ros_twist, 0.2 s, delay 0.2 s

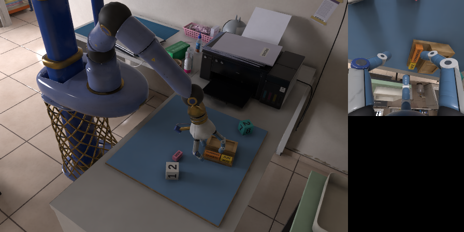R 587 -71 83, 32 7 -94, 20 97 14, 71, tips 0 -44 146, 38 21 146, -38 22 146. Base. Camera 777 -775 872, -33 68 -66, 88 47 4

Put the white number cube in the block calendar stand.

twist: {linear: {x: -0.040, y: -0.041, z: 0.024}, angular: {x: 0.85, y: -0.09, z: -1.33}}
gripper: {position: 0.069}
thumb: {thumb_x: 0.000, thumb_y: -0.009, thumb_z: 0.005}
index: {index_x: 0.017, index_y: 0.010, index_z: 0.000}
middle: {middle_x: -0.012, middle_y: 0.010, middle_z: 0.000}
cmd_vel: {linear: {x: 0.000, y: 0.000}, angular: {z: 0.00}}
